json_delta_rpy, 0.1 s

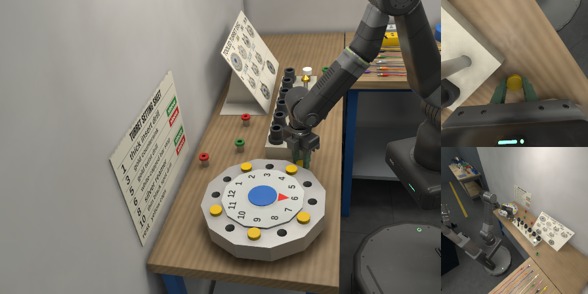R 481 -69 28, 0 0 -100, -48 88 0, 32. Base. Camera 781 919 895, -5 -80 -60, -98 16 -13

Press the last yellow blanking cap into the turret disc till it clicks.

{"arm": {"position": {"x": 0.1, "y": 0.1, "z": 4.6}, "grip": 0.17}}
